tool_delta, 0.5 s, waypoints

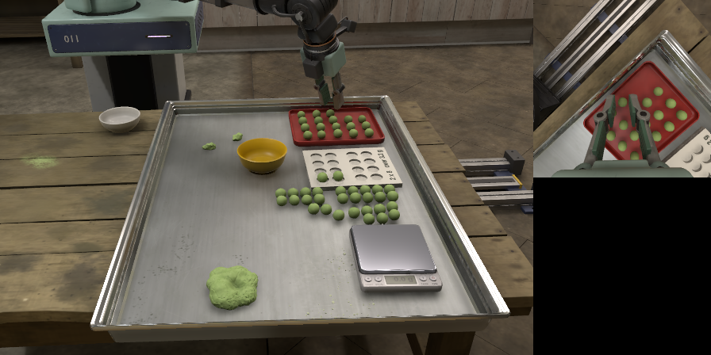R 130 445 1019, 22 93 28, 78 0 -63, 22. Camera 494, -1 53 85, 100 2 0

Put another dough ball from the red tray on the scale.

R493500518503500492500
